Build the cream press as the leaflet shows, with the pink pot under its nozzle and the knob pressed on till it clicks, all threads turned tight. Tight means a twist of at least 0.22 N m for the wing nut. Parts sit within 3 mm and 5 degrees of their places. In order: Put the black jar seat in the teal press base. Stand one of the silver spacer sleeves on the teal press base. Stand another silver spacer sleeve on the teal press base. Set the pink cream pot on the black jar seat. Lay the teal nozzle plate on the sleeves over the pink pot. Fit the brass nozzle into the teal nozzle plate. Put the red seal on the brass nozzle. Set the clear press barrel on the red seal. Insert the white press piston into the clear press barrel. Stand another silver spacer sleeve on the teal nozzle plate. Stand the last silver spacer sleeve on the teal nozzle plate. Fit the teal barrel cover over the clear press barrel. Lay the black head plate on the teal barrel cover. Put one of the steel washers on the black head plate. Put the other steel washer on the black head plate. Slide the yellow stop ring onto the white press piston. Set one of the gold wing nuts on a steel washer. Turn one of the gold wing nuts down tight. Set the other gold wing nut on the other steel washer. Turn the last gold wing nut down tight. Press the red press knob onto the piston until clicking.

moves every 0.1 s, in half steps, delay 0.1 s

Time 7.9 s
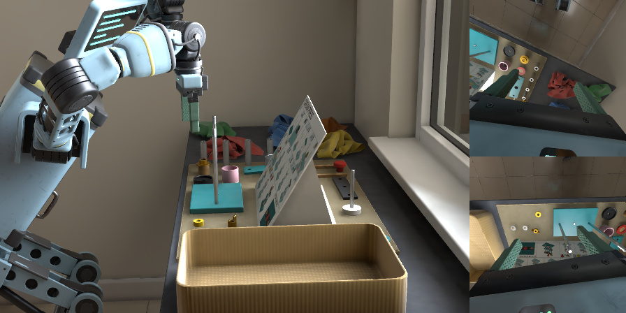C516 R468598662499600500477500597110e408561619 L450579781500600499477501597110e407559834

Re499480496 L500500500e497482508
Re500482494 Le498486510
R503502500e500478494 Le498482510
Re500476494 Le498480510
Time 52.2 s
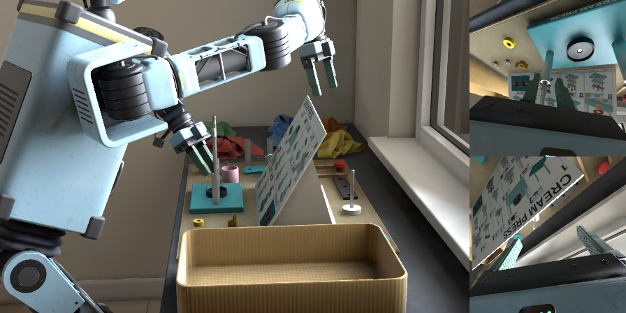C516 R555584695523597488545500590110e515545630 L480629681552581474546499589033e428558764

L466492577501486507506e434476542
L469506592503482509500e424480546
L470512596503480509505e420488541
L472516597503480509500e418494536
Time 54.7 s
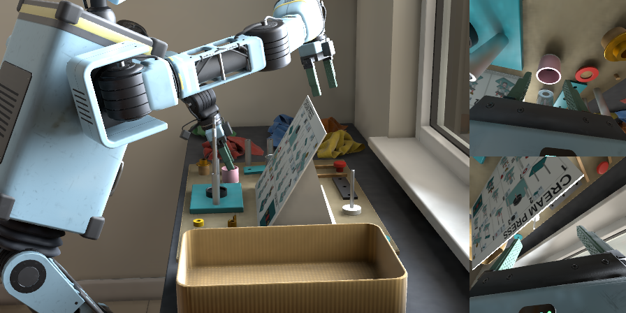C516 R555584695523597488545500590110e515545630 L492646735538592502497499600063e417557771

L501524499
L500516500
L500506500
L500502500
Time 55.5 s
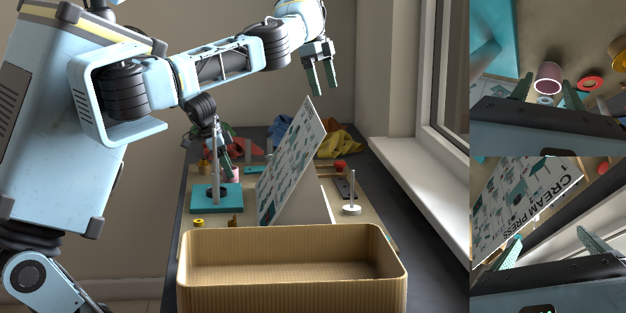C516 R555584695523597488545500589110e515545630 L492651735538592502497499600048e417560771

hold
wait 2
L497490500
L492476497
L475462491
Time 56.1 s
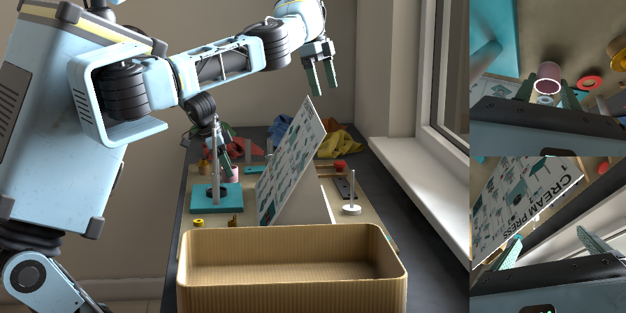C516 R555584695523597488545500590110e515545630 L492649734538592502497499600047e416558772

L455458482e469472514
L437462469e463476516
L424468457e464484515
L429476438499500501500e484494507
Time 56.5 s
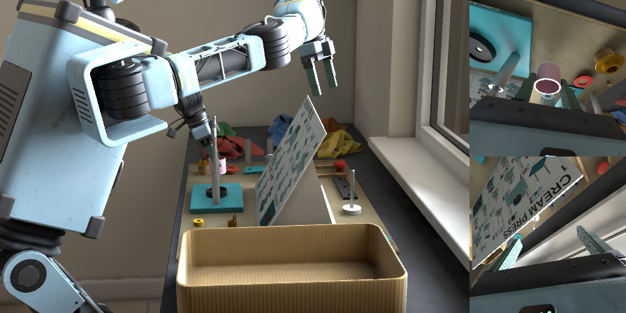C516 R555584695523597488545500590110e515545630 L479640728539592502497499600047e409554775

L446480424e514496495
L466490410
L490496404
L518500407
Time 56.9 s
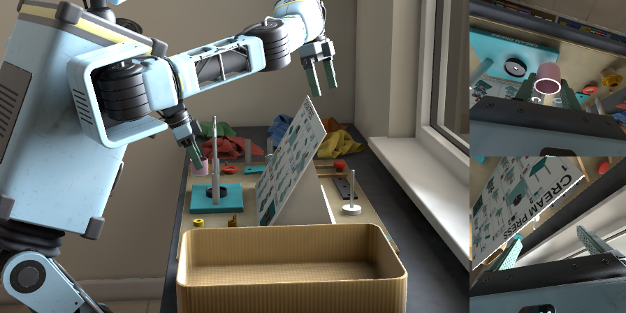C516 R555584695523597488545500589110e515545630 L472637709539592502497500600047e418555771

L536502417
L550506437
L553512457e551508458
L537514478e531506472
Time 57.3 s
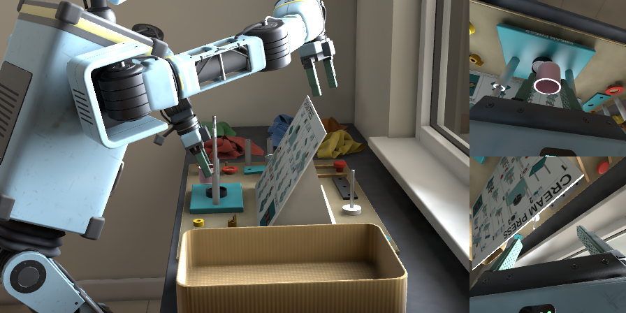C516 R555584695523597488545500589110e515545630 L482639695538592501497500600047e433558760

L519512490
hold
L503500500
hold
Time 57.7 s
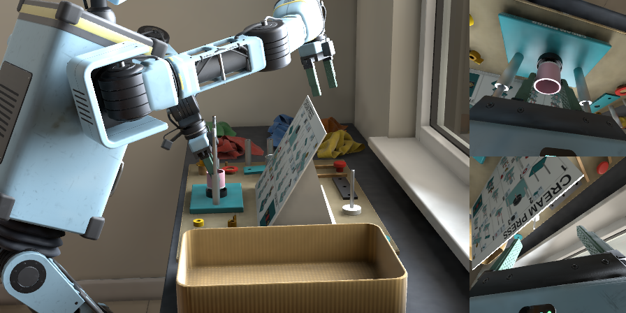C516 R555584695523597488545500590110e515545630 L484640694538592501497500600047e435559758

L500500500
hold
L499504499501502499500
L499506499
L499510499
L499512501
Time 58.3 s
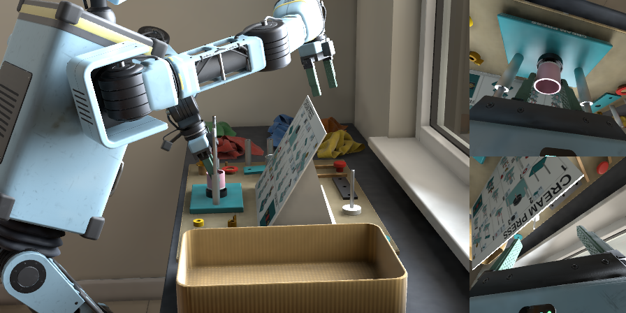C516 R555584695523597488545500589110e515545630 L484641694539592501498499600047e435560758

L499512501
L501510501
L500508500
L500508500
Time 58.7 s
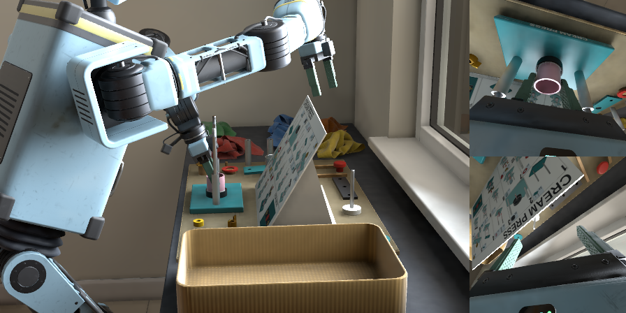C516 R555584695523597488545500589110e515545630 L484644694539592501498499600047e436561758

hold
hold
L500502500501500501513
hold
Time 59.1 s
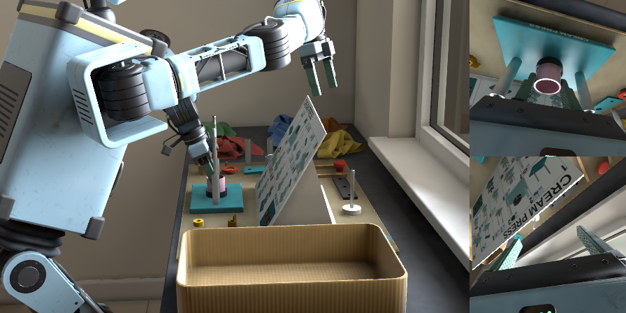C516 R555584695523597488545500589110e515545630 L484644694539592502498499600048e436562758

hold
hold
L500498500
L500488500
L500474500
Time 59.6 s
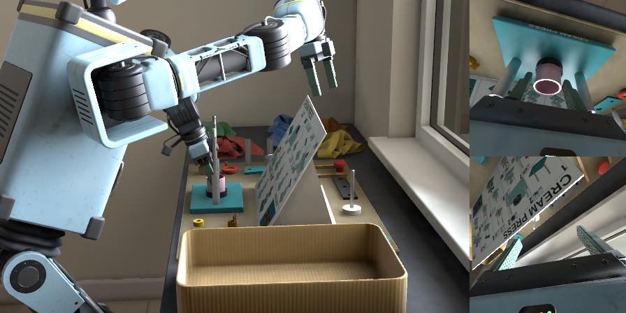C516 R555584695523597488545500589110e515545630 L484644694539592502498499600060e436561758

L500450500
L500426500
L499408501500498503500
L497398500500498506500e484428501
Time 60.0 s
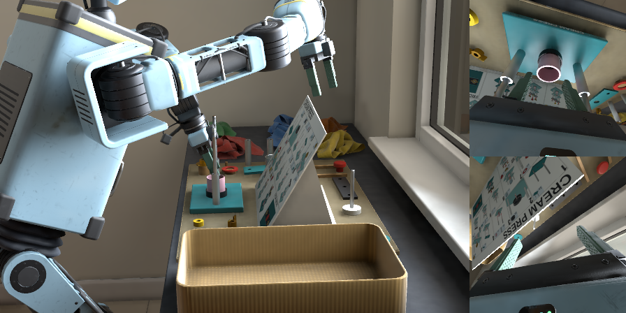C516 R555584695523597488545500590110e515545630 L484632694539592502498499600060e434551759

L500394500500500506500e480422500
L499392501500500506500
L503396506498500507500
L507408513500500508500
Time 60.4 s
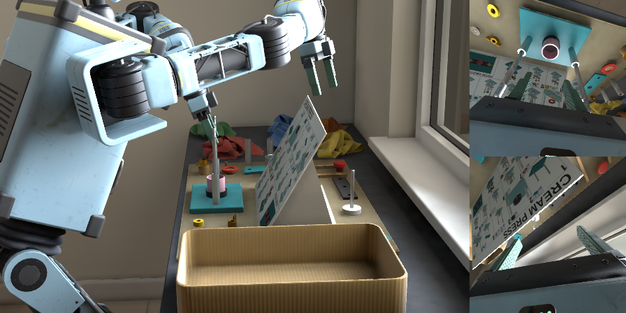C516 R555584695523597488545500589110e515544630 L483608694535594502497499600060e429536759

L519436531500498508500
L528476546500498508500
L536524557500500508500
L540560561501500507500
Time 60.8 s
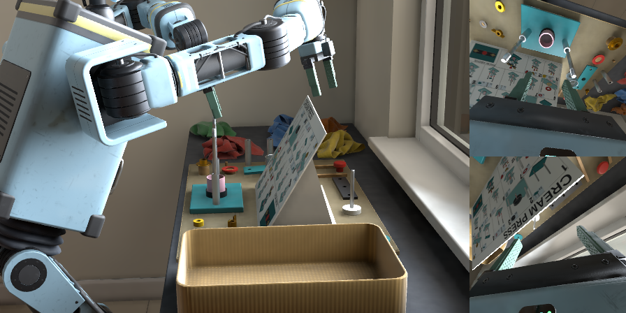C516 R555584695523597488545500590110e515544630 L488598702529596501496500600060e425535762

L542580563500500506500e504548513
L540582561500500506500e504544510
L539582560
L539580560500498503500
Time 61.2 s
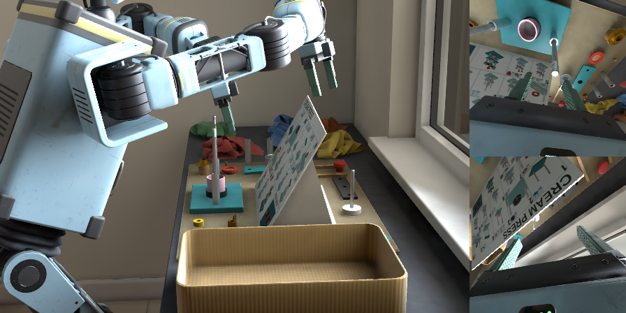C516 R555584695523597488545500590110e515545630 L496615715523597501497499600060e427546764

L537580558500498506500
L535574553500500506500
L528556537
L517536523
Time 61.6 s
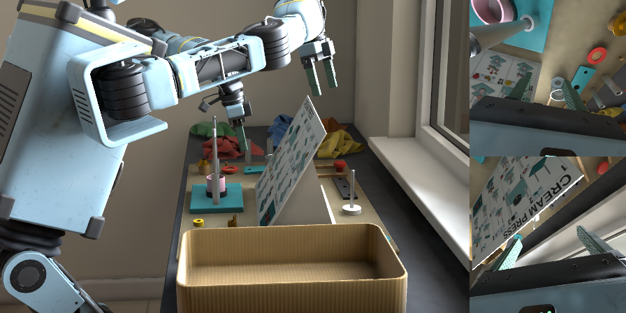C516 R555584695523597488545500590110e515545630 L503632727519598501496500600060e429556763

L508516511
hold
L500500500
hold
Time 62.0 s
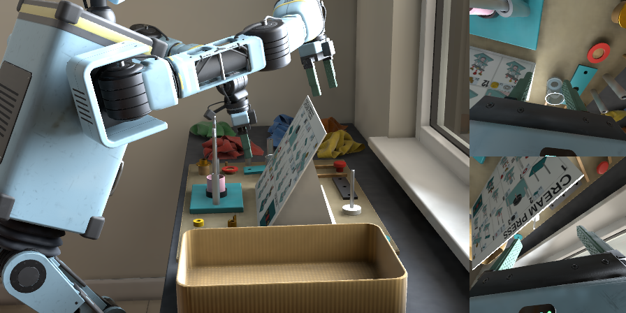C516 R555584695523597488545500589110e515545630 L505635730520598501496499600060e429557763

hold
B502505500
B507513500
B511521500
B514527500
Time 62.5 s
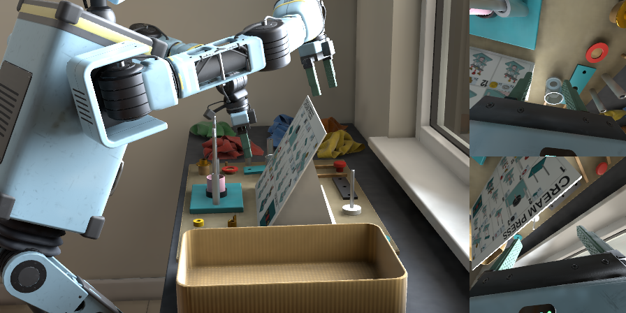C516 R555584698523597488545500589110e515545636 L505634733520598502496499600060e429557769

B514528500
B513526500
B510520500
B506512500
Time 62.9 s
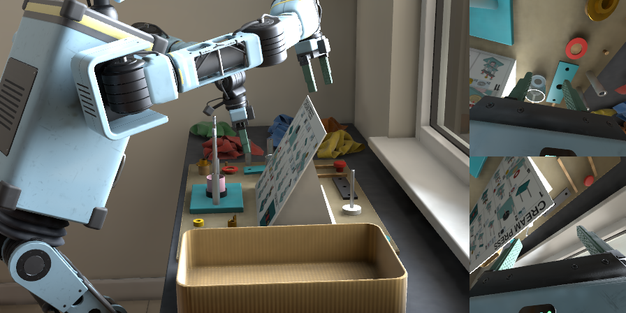C516 R553584712523597488545500590110e514545648 L503635747520598501496499600060e428557781

hold
hold
hold
hold
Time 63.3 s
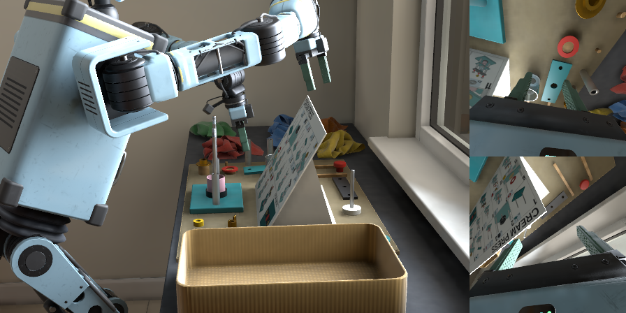C516 R553584714523597488545500589110e514545649 L503635748520598501496499600060e428557782

hold
hold
hold
hold
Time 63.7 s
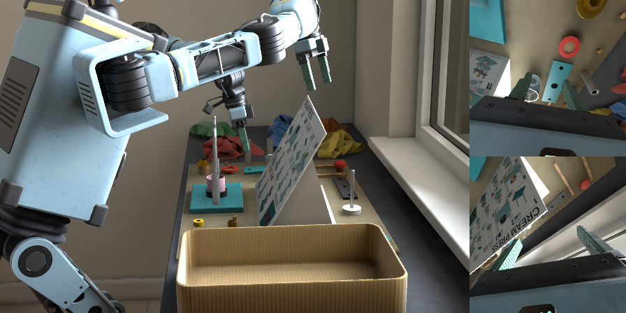C516 R553584714523597488545500590110e514545649 L503635748520598501496499600060e428557782

R507500487 L510508507500500503500
R516500471 L522518517500500506505
R532502447 L536534529500500511500
R542502428 L548546537498500516506
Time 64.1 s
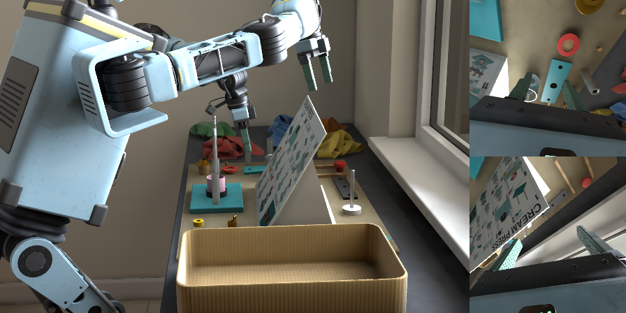C516 R555584710523597488544500590110e517545643 L506638751517599501496499600065e431560779

R548502417 L548550537500500514500
R549502413e525498428 L541548530500500511500
R549500413 L524536519
R551498412 L511522509
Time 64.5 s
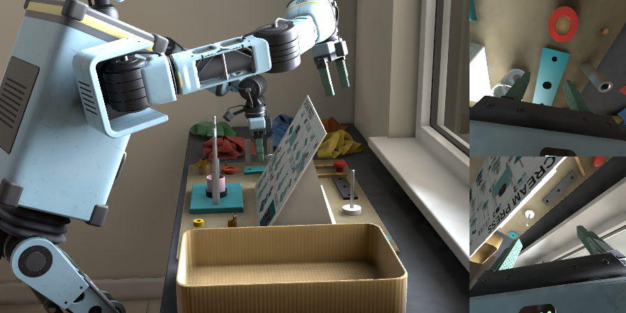C516 R566585692523597488545500590110e522546627 L515648758506600500496500600067e440569770

R549502410 L504512504
R549502413
R551502412
R551502412e504500446
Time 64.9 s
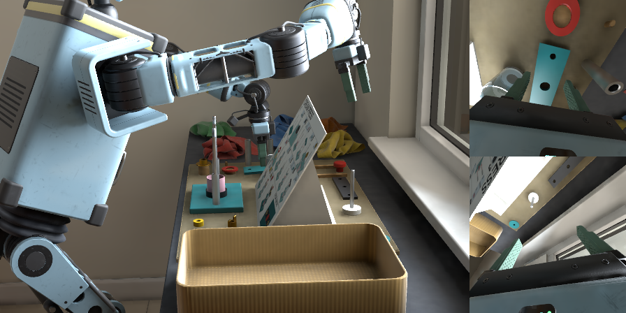C516 R577585673523597488544500590110e524547614 L516650759506600500496500600067e440570769

R548502414e502496453
R542500423
R532500444
R522506462497500500500
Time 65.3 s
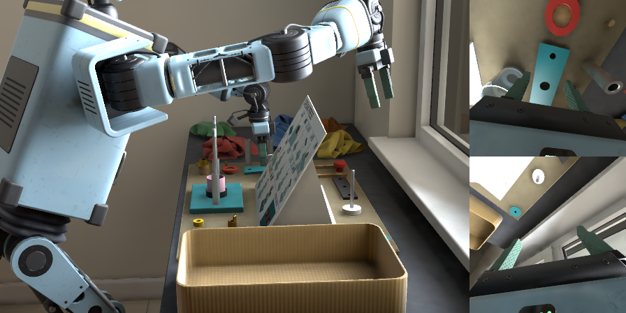C516 R587585656523597488545500590110e525548605 L516650759506600500496500600067e440570769

R512500483
R503500494
hold
hold
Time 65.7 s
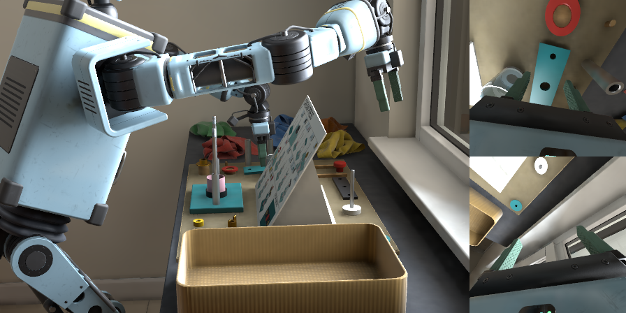C516 R589585653523597487544501590110e525548604 L516650759506600500496500600067e440570769

L500506500
L500512500
L500520500
L500524500
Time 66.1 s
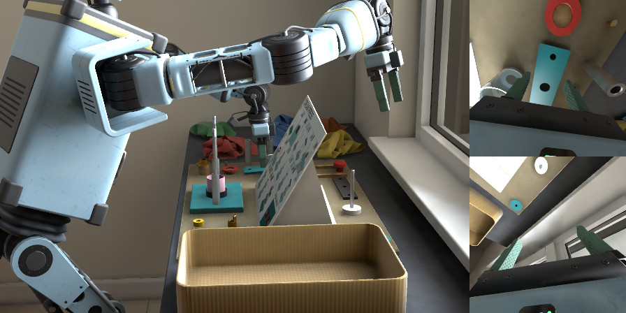C516 R589585653523596487545501590110e525548604 L516652759506600500496500600067e440572768

L500524500
L500516500
hold
L500502500
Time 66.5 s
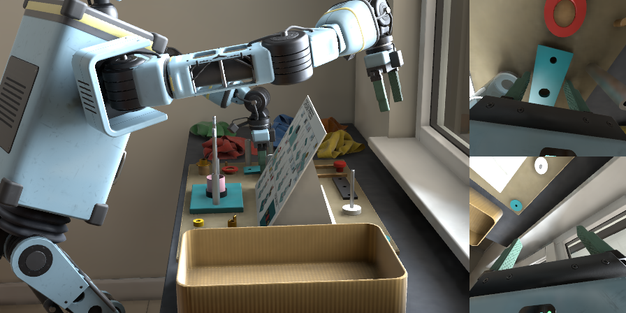C516 R589585653523596487545501590110e525548604 L516656759506600500496500600067e441574767

L500500500500500500482
hold
hold
hold
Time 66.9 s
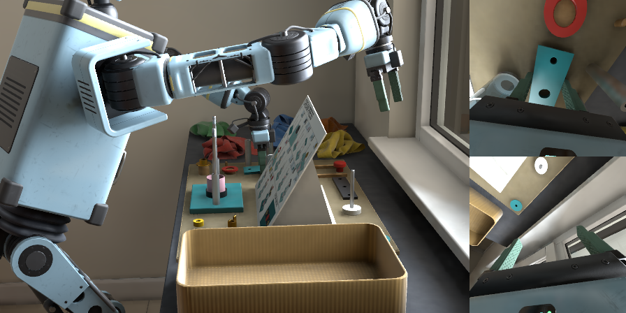C516 R589585653523596487545501590110e525548604 L516656759506600500496500600057e441574767

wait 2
L500488500
L499472499500498500500
L496448493500494500500
L492430486501488501500
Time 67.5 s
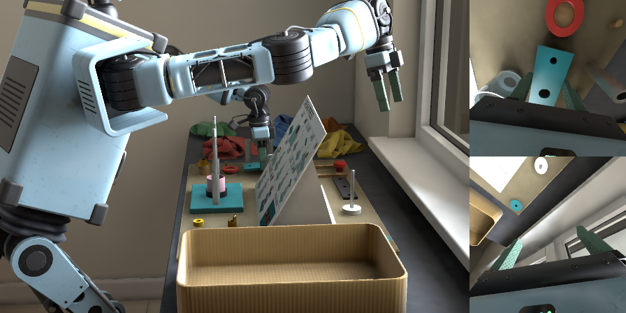C516 R589585653523596487545501590110e525548604 L515651758506600501494500600057e440570769

L489414477501474501500
R500500500 L483406471499460501500
L483402469499456501500
L485400467499458501500e496436504
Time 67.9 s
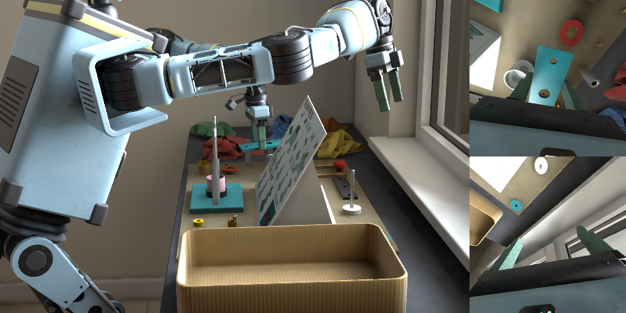C516 R589585653523596487545501590110e525548604 L513631753506600502469500595057e438558773

L485402464497458503500e496436499
L482404464497458503500
L482408462499458501500
L479420456500460503500
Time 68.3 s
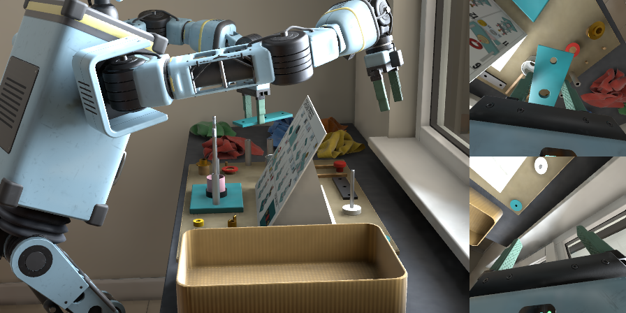C516 R589585653523596487545501590110e525548604 L509610745504600502441501581057e436545772

L475432446499460501500
L470448437499460501500
L467464429499460501500
L463476419499460501500e506466477
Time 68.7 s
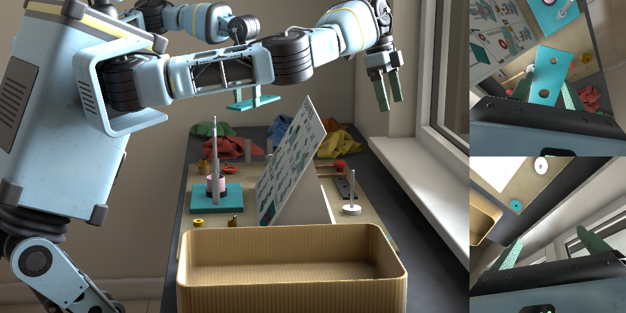C516 R589585653523596487545501590110e525548604 L503598731502600502420501560057e436537769

L459486412499458501500
L456494409499458501500
L456498406497458500500
L456500406497456500500
